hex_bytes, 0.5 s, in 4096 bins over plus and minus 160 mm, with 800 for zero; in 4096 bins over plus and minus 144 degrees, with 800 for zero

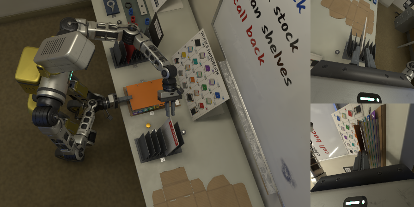R -25 1859 715, 96 5 27, -5 100 -2, 0. L 177 1651 557, 8 62 -78, -94 -21 -27, 15. Base. Camera 1916, 6 94 35, 100 -6 0

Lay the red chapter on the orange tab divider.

800800800800800800FFF7A97FA9BE800800800DCC800800800
